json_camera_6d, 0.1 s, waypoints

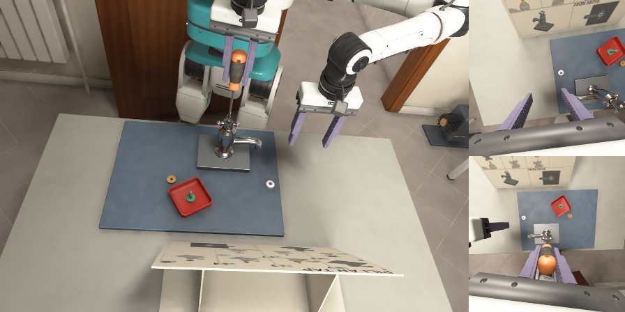R 3 -179 771, -13 60 79, -98 -21 0, 32. L 185 -39 851, -12 60 79, -99 -7 -10, 76. Base. Camera 811, 12 -59 -79
{"right": {"position": [0.003, -0.179, 0.771], "rotation": [-0.171, 0.775, -0.609, -0.977, -0.212, 0.005], "gripper": 0.032}, "left": {"position": [0.185, -0.039, 0.851], "rotation": [0.010, 0.799, -0.602, -0.992, -0.066, -0.105], "gripper": 0.076}, "base": [0.000, 0.000, 0.000]}

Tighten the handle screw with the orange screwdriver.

{"right": {"position": [0.004, -0.179, 0.771], "rotation": [-0.167, 0.775, -0.610, -0.978, -0.208, 0.004], "gripper": 0.000}, "left": {"position": [0.186, -0.039, 0.851], "rotation": [0.019, 0.804, -0.595, -0.992, -0.060, -0.113], "gripper": 0.076}, "base": [0.000, 0.000, 0.000]}
